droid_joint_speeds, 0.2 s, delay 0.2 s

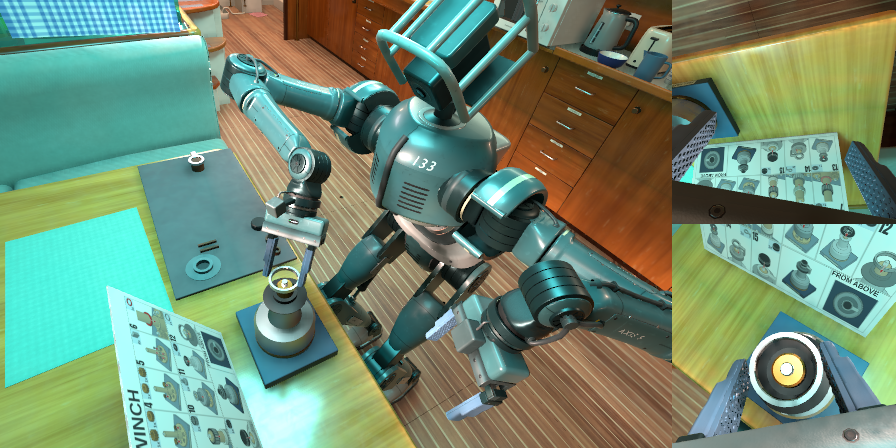R joints 111 20 -99 116 -105 61 64, 427 57 223, 45 37 -82, 64 -77 0, 59. L joints 94 100 -67 131 106 -90 4, 317 358 253, 29 -17 -94, 50 86 -1, 110. Torso joints 280. Base. Camera 630 449 772, -45 -57 -68, -83 55 9

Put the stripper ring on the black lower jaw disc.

[-0.03, 0.00, -0.02, 0.01, -0.05, -0.01, 0.02, 0.56, 0.00, 0.00, 0.00, 0.00, 0.00, 0.00, 0.00, 0.00, 0.000, 0.000, 0.000, 0.00]
